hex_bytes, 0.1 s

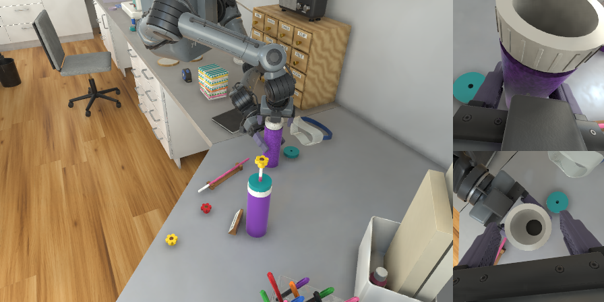R 158 550 888, 8 84 53, 99 0 -15, 86. L 161 649 886, 50 46 -73, -82 0 -57, 65. Base. Camera 1567, 0 61 80, 100 1 0

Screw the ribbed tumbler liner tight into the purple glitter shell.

8088037F781C6707BF1568008008008008008006B0800800800
